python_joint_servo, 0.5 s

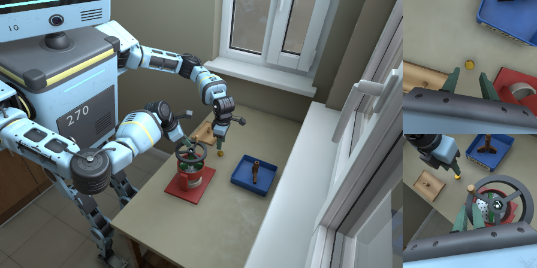R joints 89 1 -90 98 -128 70 55, 405 165 179, 33 40 -86, 73 -69 -4, 13. L joints 72 52 -71 91 -109 84 45, 485 330 79, 1 0 -100, 13 -99 0, 46. Torso joints 496. Base. Camera 808 -501 877, -35 68 -64, 88 47 2
right.servo_j([1.546, 0.013, -1.577, 1.711, -2.228, 1.229, 0.962])
right.gripper.move(0.013)
left.servo_j([1.248, 0.899, -1.242, 1.595, -1.908, 1.460, 0.786])
left.gripper.move(0.046)
torso.move(0.496)
base.move(0.000, 0.000, 0.000)

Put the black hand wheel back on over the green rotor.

right.servo_j([1.543, 0.014, -1.580, 1.717, -2.234, 1.231, 0.967])
right.gripper.move(0.000)
